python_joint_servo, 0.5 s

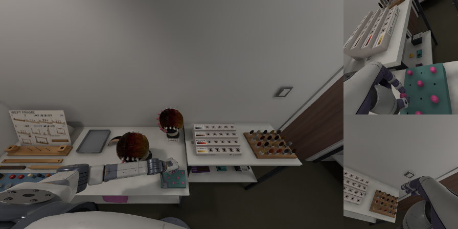R joints 150 71 -104 93 98 -98 22, 456 -427 774, 0 0 -100, 100 0 0, 96, tips 15 -12 123, 21 106 124, 4 106 125, -13 107 122, -28 104 102. L joints 22 37 -73 96 18 -31 25, 403 73 64, 3 -4 -100, -69 73 -5, 0, tips 16 -35 124, 16 -57 125, 7 -44 66, -10 -42 58, -22 -41 53. Torso joints 891. Base. Head 13 44. Camera 130 19 856, 70 17 -70, 23 -97 0
right.servo_j([2.618, 1.237, -1.807, 1.621, 1.708, -1.709, 0.376])
right.gripper.move(0.096)
right.move_thumb(0.015, -0.012, 0.123)
right.move_index(0.021, 0.106, 0.124)
right.move_middle(0.004, 0.106, 0.125)
right.move_ring(-0.013, 0.107, 0.122)
right.move_little(-0.028, 0.104, 0.102)
left.servo_j([0.387, 0.653, -1.268, 1.667, 0.319, -0.549, 0.431])
left.gripper.move(0.000)
left.move_thumb(0.016, -0.035, 0.124)
left.move_index(0.016, -0.057, 0.125)
left.move_middle(0.007, -0.044, 0.066)
left.move_ring(-0.010, -0.042, 0.058)
left.move_little(-0.022, -0.041, 0.053)
torso.move(0.891)
base.move(0.000, 0.000, 0.000)
head.move(0.233, 0.769)

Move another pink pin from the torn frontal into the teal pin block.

left.servo_j([0.380, 0.639, -1.270, 1.630, 0.313, -0.524, 0.427])
left.move_thumb(0.017, -0.041, 0.123)
left.move_index(0.016, -0.052, 0.123)
